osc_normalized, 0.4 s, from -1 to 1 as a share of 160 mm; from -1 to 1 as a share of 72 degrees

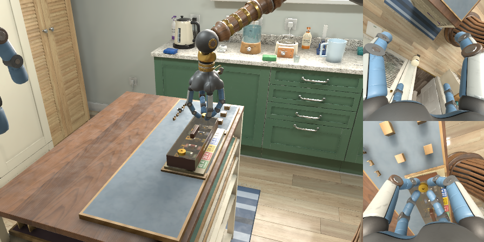R 567 -314 102, 0 0 -100, -62 78 0, 33, tips 0 -26 178, 27 0 178, 0 26 179, -27 0 179. L 522 552 511, 0 0 -100, 0 -100 0, 195, tips 0 110 179, 110 0 179, 0 -110 179, -110 0 179. Base. Camera 92 719 664, 44 -77 -46, -87 -48 -2

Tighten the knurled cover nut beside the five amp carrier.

[0.001, 0.008, 0.000, 0.001, 0.002, -0.193, 0.79, 0.000, 0.034, 0.000, -0.032, 0.000, 0.001, 0.003, -0.044, 0.001, 0.038, 0.000, 0.001, 0.000, 0.000, 0.000, 0.000, 0.000, 0.000, -1.00, 0.000, 0.000, 0.000, 0.000, 0.000, 0.000, 0.000, 0.000, 0.000, 0.000, 0.000, 0.000, 0.000, 0.000, 0.000]
